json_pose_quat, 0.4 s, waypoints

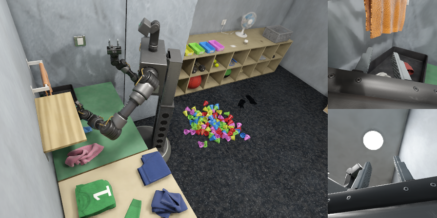R 340 -194 1276, 0 24 97, 99 16 -4, 50. L 649 187 948, 85 -52 2, -51 -84 -19, 43. Base. Camera 155 1322 2058, -14 -71 -69, -99 6 15
{"right": {"position": [0.340, -0.194, 1.276], "rotation": [0.759, -0.094, -0.079, -0.640], "gripper": 0.050}, "left": {"position": [0.649, 0.187, 0.948], "rotation": [0.129, 0.654, -0.254, 0.701], "gripper": 0.043}, "base": [0.000, 0.000, 0.000]}

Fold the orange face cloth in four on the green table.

{"right": {"position": [0.340, -0.195, 1.276]}, "left": {"position": [0.675, 0.191, 0.961], "rotation": [0.191, 0.652, -0.178, 0.712], "gripper": 0.040}}
